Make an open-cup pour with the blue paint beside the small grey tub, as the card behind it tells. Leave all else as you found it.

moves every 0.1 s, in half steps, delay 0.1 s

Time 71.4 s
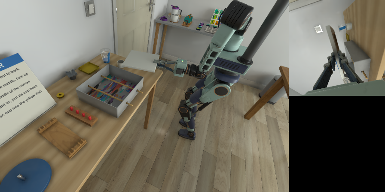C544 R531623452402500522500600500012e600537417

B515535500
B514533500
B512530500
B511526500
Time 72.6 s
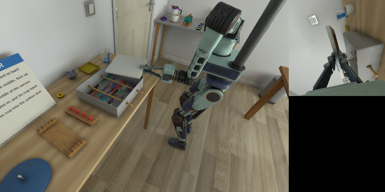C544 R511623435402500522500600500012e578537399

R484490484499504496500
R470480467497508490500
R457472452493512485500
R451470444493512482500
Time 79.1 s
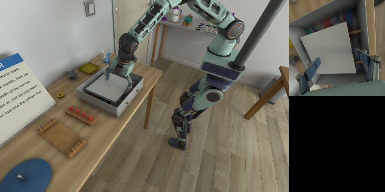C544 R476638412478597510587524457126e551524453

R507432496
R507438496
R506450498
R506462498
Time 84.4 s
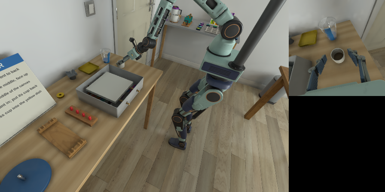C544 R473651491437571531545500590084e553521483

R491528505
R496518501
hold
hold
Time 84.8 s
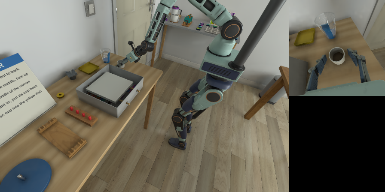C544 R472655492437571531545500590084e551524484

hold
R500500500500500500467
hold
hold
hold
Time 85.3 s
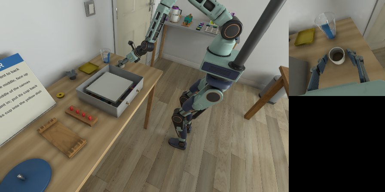C544 R472655492437571531545500590064e551525484

hold
hold
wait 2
R500470500
R502438499
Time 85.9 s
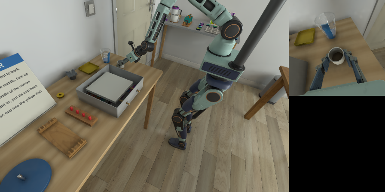C544 R472655492437571531545500590053e551525484

R501414489500496500500
R498408473500492500500
R496412449500486500500
R495420429500482500500
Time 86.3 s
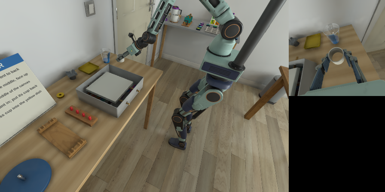C544 R472638489436571529542500591053e558511481

R493430417502478499500
R493436410502476499500
R492442403500474500500
R491450398500472500500
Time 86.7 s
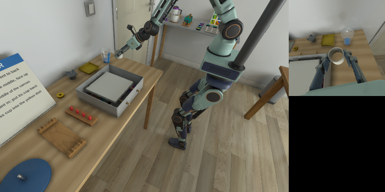C544 R471622472432571519527500596053e567500473

R488464395500470500500
R488474392500470500500
R487486391500468500500
R487496388498468501500
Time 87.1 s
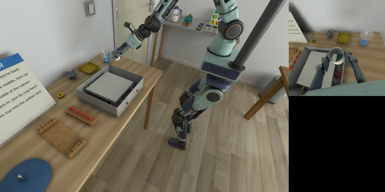C544 R469614450430571504505500600053e571496467

R487512388497468500500
R488524395500470500500
R490542417500476500500
R494556443498484501500
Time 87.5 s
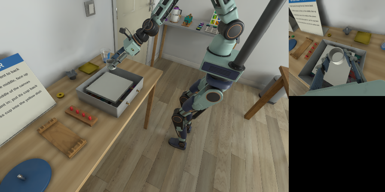C544 R466616426431571488482500598053e567500463

R495558473498492501500
R498546494
R500526500
hold
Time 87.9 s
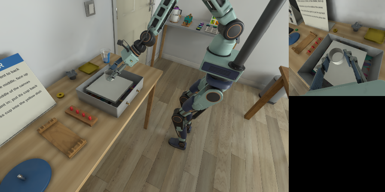C544 R465627418432571482475500597053e558510465

hold
hold
hold
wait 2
R502524499
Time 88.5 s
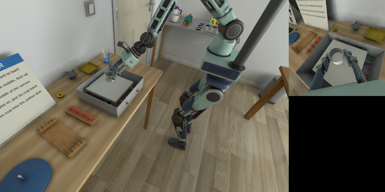C544 R465628418432571482475500597053e558510465

R500544497
R499548498
R500536500
R500524500
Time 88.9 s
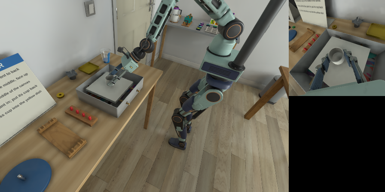C544 R465636418432571482475500597053e554516467

R500516500
R500508500
hold
hold
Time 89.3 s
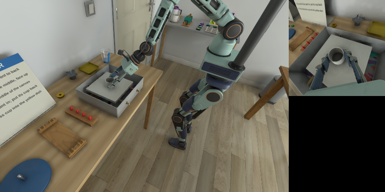C544 R465639418432571482475500597053e552519467

R500500500500500500521
hold
hold
hold
hold
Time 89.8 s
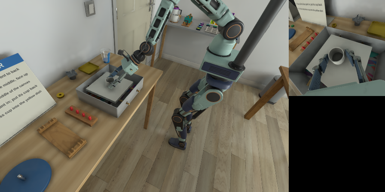C544 R465639418432571482475500597074e552519467

hold
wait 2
R508472504500500500526
R516444510
R516438538501508504500
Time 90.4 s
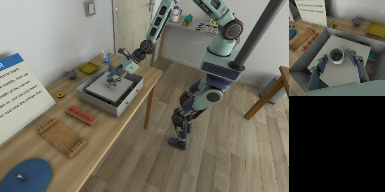C544 R467633419432571482475500597086e555514468

R511454569502518509500
R500476594500526513500
R495492606500530516500
R494500612501530517500
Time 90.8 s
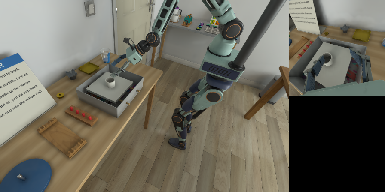C544 R468627437424564495492498600100e559509475

R494502614503532516500
R494500614503532516500
R493500613503532516500
R494500612501532517500
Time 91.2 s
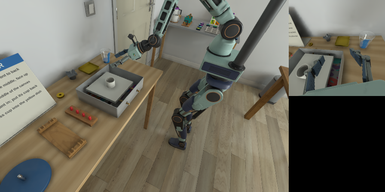C544 R466627462417554515516497599100e558512482

R494500612501530517500
R494502612503530516500
R492506609503530516500
R486528587502524512500
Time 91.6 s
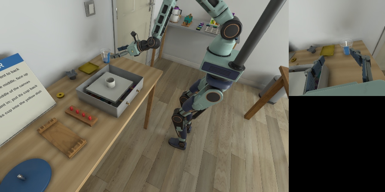C544 R465627483417545532535499593100e556516486

R481550558501514507500
R480556532
R485544513501502502500
R493524504
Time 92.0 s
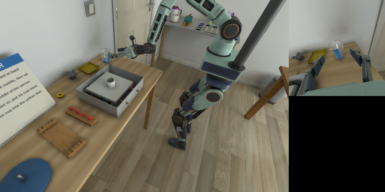C544 R461637495418541540544500590100e551527489

hold
hold
hold
hold
hold
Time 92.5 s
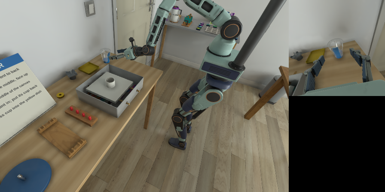C544 R461639495418541540544500590100e549530489

hold
R482514507
R464530517
R452540524
R448536525e486550512
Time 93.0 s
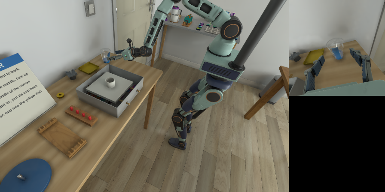C544 R454644498418541541544500590100e547537489

R450528524
R457518523
R461510519
R469508516
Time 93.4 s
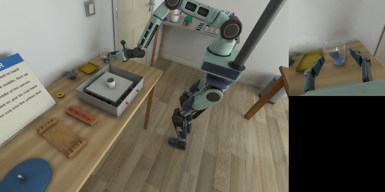C544 R444649503418541541544500590100e545545491

R481504508
hold
hold
hold
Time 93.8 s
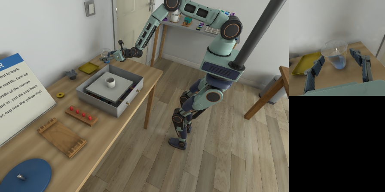C544 R442649504418541540544500590100e545546491

R500500500500500500461
hold
hold
hold
hold
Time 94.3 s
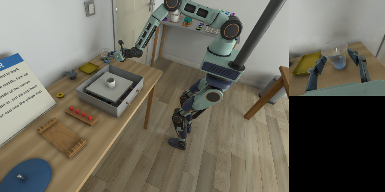C544 R442649504418541540544500590073e545546491

hold
hold
hold
R500472500
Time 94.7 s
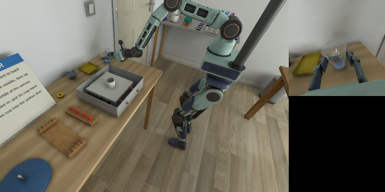C544 R442649504418541540544500590063e545546491

R502442499
R506418495
R514414486
R526418468500496500500e530422496
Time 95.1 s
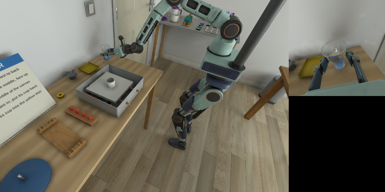C544 R443639503418541540544500590062e547537490

R537428451500494500500e532428492
R544434443500494500500e531432484
R544440434500494500500
R545450429500492500500
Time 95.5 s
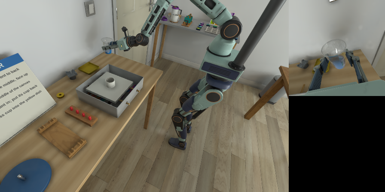C544 R450622494417541537541500591062e554520488

R545458426500492500500
R547470422500490500500
R546482415500488500500
R542502416500488500500
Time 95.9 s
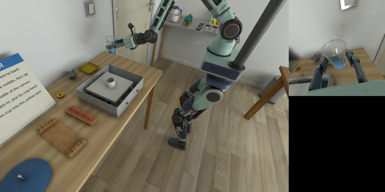C544 R461612476414541530533500594062e561508481

R536516412500488500500
R530532418500490500500
R523538431500490500500
R518536446500492500500e476532486
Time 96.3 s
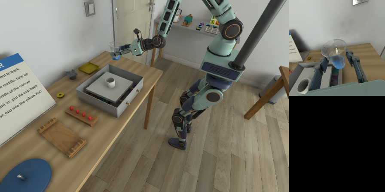C544 R468615460412541524526500597062e559509476

R512528461500494500500
R506518482500496500500
R502506496
R500500500
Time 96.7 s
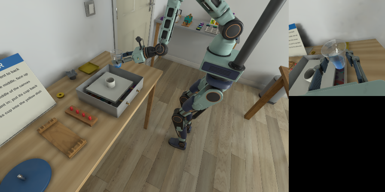C544 R471622452411541520522500598062e555515473

hold
hold
hold
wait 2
R498502491509496498500
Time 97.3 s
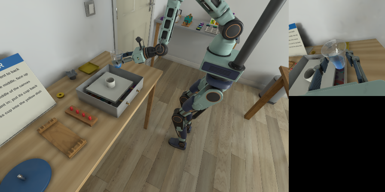C544 R471622452411541520521500598062e555515473

R496506483519492497500
R494508474526488494500
R491508471530486493500
R490508469533486493500
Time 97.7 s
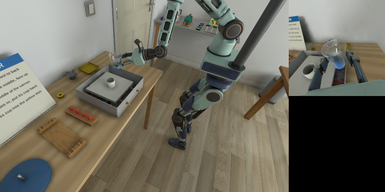C544 R470623448411541519514485598062e554515469

R492510468533486493500
R492510468533484493500
R492510468533484493500
R493508470533486493500
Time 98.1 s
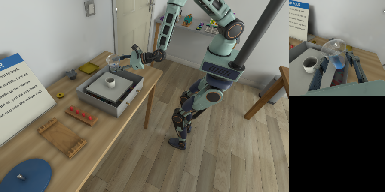C544 R468625441411541519502460592062e553517460

R491502474535486492500
R492498478534484490500
R493494482532484492500
R494492487533486493500
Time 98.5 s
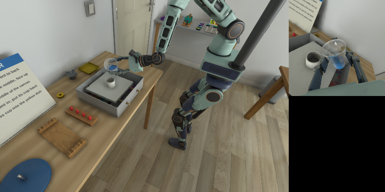C544 R466626435411541520488438578062e554518452

R495490488533486493500
R495490491533484493500e507494486
R496492493533484493500
R495496494533486493500
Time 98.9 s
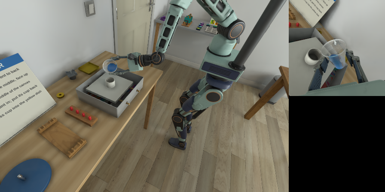C544 R465624433411541520477422558062e556516448

R495496494533486493500
R495498494532486492500
R495500497530486493500
R495500497527488495500
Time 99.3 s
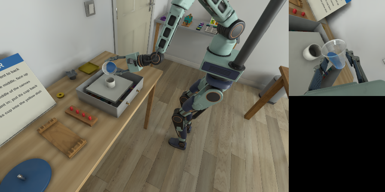C544 R464623432411541520467412534062e558516444

R496502493526488494500
R498500494523490494500
R498500494522490495500
R498498494523490496500
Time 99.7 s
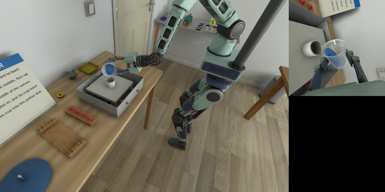C544 R463623431411541520460409511062e559516439

R496498493523490496500
R496496493522490495500
R498494494523490494500
R498492494523490494500
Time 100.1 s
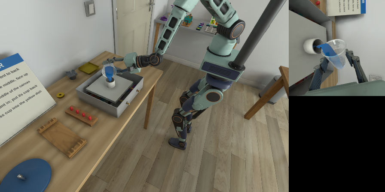C544 R462623429411541520457410492062e561516436

R498492491522490495500
R498492491522490495500
R498492491523490496500
R498494491525490495500
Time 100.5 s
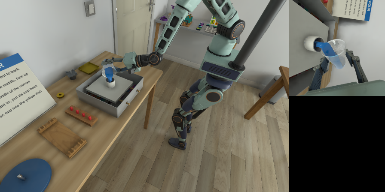C544 R462621428411541520455414476062e562515434

R499496490523490494500e505498493
R499494490522490495500
R499494493522490495500
R498494491523488496500
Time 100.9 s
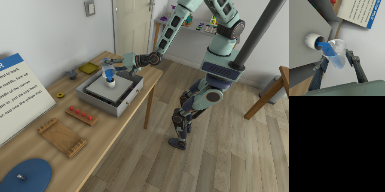C544 R461620425411541520454423456062e564515431

R499494490523490496500
R501496492522490495500
R501496492522490495500
R501496492523490494500
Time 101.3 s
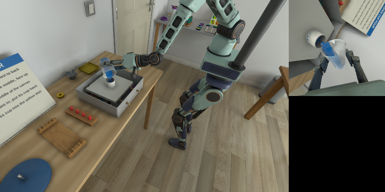C544 R461619424411541520456432442062e565514429

R501498492523490494500
R499498490522490495500
R501498492523490496500e513504478
R501498494520492496500e517504473
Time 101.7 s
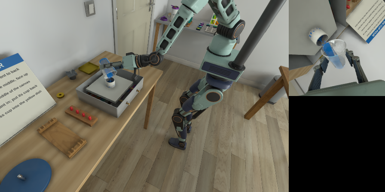C544 R461618422411541520458445427062e567514426

R502498493515494496500
R499498496507496499500
hold
R500500500500500500500
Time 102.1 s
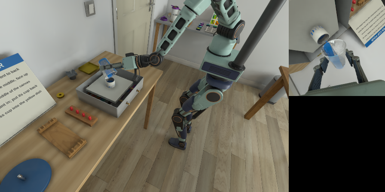C544 R461618421411541520461453421062e570515422

hold
hold
hold
hold
